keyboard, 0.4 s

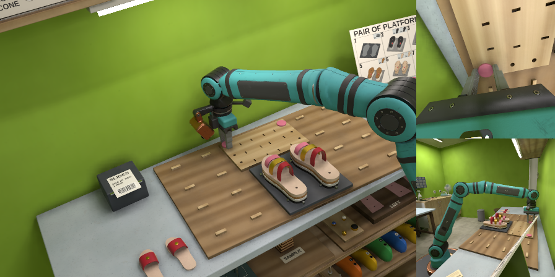R -57 887 1200, 0 100 0, 43 0 -90, 32. Camera 1746, -8 58 81, 99 13 0

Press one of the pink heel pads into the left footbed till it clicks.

> d3 r27 s5 x32
